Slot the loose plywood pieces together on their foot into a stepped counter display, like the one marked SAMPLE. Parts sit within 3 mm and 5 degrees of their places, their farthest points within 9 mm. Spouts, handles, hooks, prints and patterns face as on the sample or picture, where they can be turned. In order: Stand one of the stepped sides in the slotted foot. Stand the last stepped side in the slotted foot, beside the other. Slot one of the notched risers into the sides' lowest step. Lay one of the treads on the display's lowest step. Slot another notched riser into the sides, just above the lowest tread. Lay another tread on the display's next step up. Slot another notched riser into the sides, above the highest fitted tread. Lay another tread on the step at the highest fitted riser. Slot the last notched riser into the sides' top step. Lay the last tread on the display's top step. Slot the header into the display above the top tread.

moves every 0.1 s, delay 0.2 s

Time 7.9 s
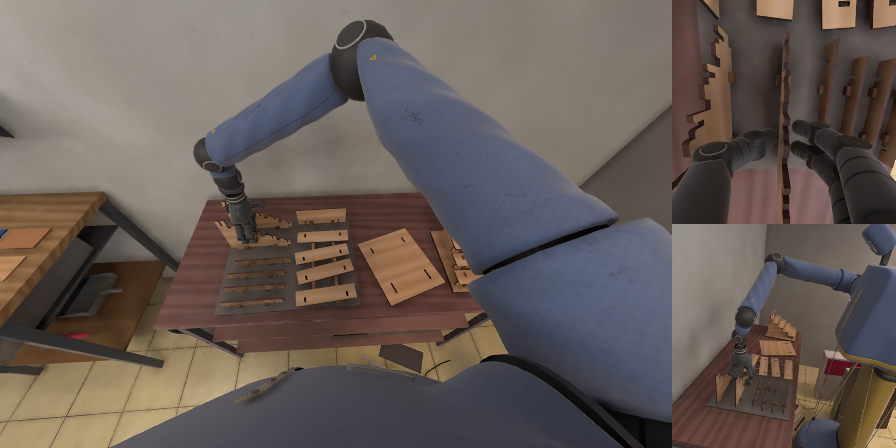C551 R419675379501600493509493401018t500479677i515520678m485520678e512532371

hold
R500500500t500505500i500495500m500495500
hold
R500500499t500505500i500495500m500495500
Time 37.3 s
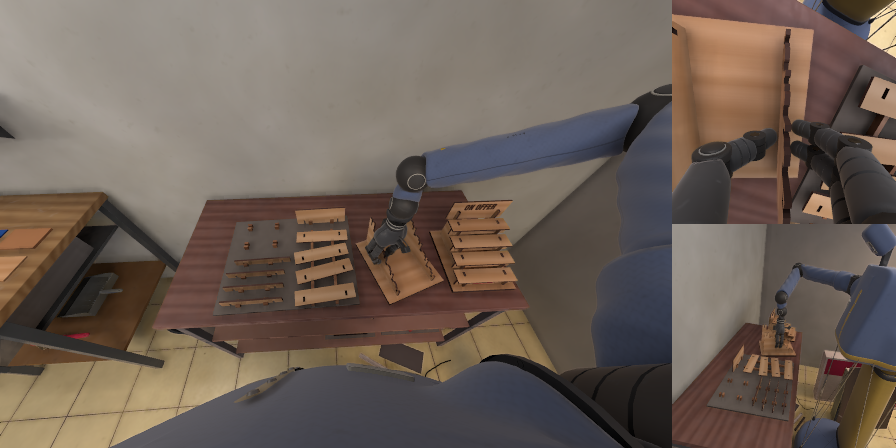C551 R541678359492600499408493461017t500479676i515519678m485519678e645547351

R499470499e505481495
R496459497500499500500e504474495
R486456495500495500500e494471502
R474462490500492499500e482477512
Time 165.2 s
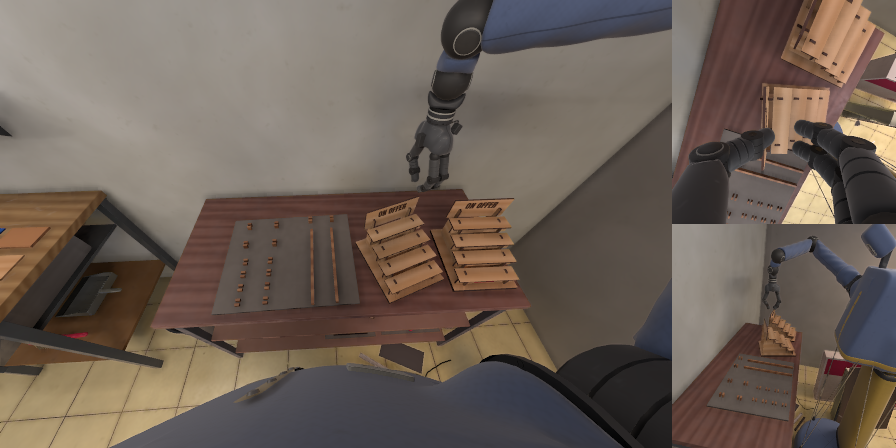C551 R563610384503600494540493408024t500476676i515523678m485522678e648493333

hold
hold
hold
hold
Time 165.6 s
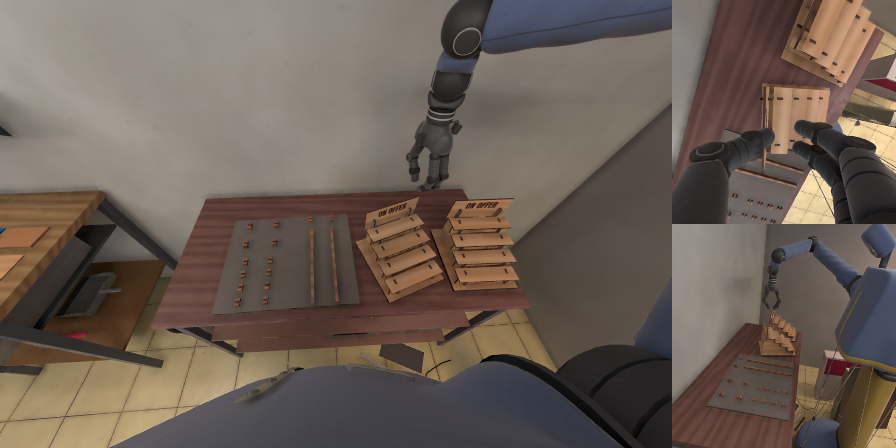C551 R563610384503600494540493408024t500476676i515523678m485522678e648493333

hold
hold
hold
hold
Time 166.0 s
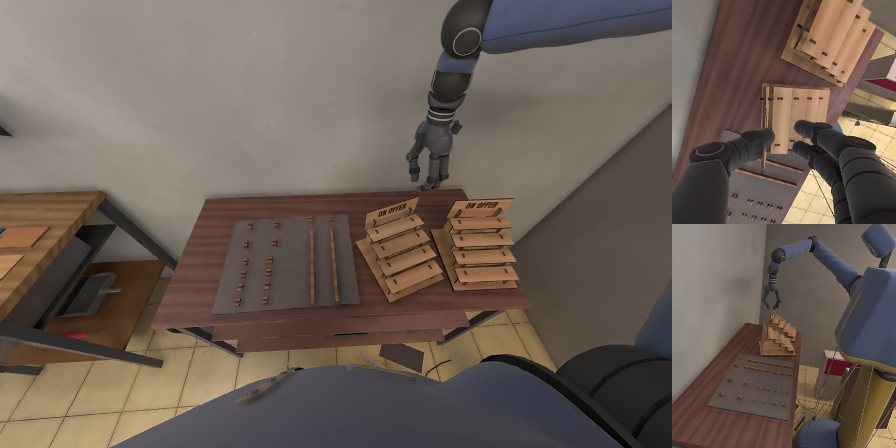C551 R563610384503600494540493408024t500476676i515523678m485522678e648493333

done
